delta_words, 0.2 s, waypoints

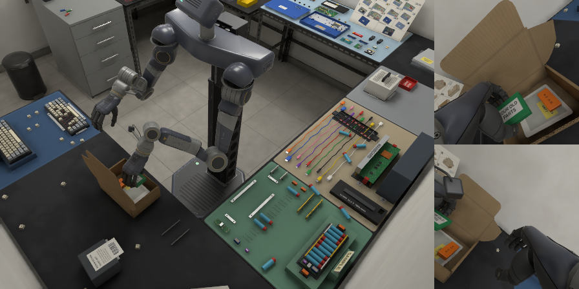R -450 1052 1023, -20 94 -27, -56 -34 -76, 52, tips 15 14 124, 21 80 125, 4 80 125, -13 81 122, -28 83 109. L -313 1155 827, 0 100 0, 67 -1 75, 49, tips 16 -12 124, 22 -77 125, 4 -76 125, -13 -76 122, -28 -73 109. Base. Camera 2075, 2 75 66, 100 -3 0

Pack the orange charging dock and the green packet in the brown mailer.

R right 0 open 1t500499500i500500500m500500500r500500500l500500500 L left 5 down 39 near 3 close 15t499490499i499505500m500505499r500501500l500500500 B500500500
